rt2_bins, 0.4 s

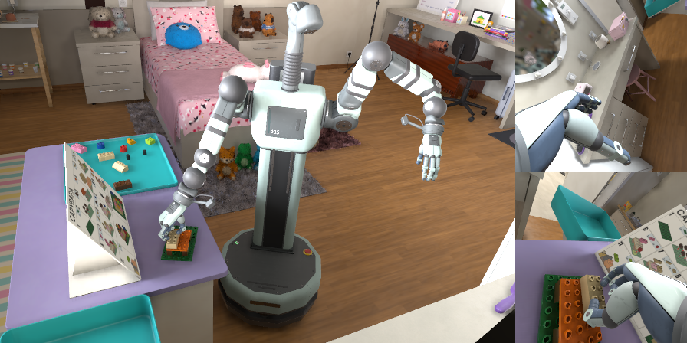R 569 -305 834, 5 1 -100, 78 -62 3, 16, tips 14 19 90, 14 59 92, 6 37 53, -8 36 46. L 323 460 1041, 0 0 -100, -100 0 0, 81, tips 13 10 103, 18 -89 104, 3 -90 105, -11 -90 102. Base. Camera 1481 18 1688, -84 -7 -53, -12 99 6

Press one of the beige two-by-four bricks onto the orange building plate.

0 128 128 119 123 131 128 251 128 128 128 128 128 128 128 128 128 128 128 128 128 128 128 128 128 128 0 128 128 128 128 128 128 128 128 128 128 128 128 128 128 128
